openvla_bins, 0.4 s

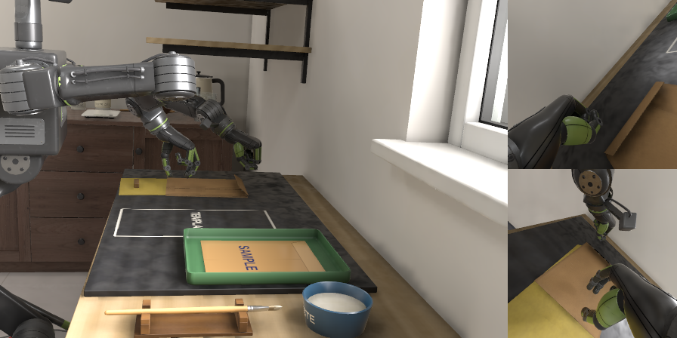R -208 10 1488, -6 97 22, 95 -1 30, 32, tips 15 23 124, 23 70 126, 6 70 125, -10 40 66, -21 39 60. L -5 9 1608, 17 97 16, -95 12 28, 0, tips 35 -65 102, 20 -41 63, 5 -40 64, -10 -38 59, -22 -37 55. Base. Camera 413, 6 -97 -22

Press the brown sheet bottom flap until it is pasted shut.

126 127 127 128 128 128 86 128 128 128 128 128 128 128 128 128 128 128 128 128 128 128 127 127 127 128 128 128 0 128 128 128 128 128 128 128 128 128 128 128 128 128 128 128 77 155 117
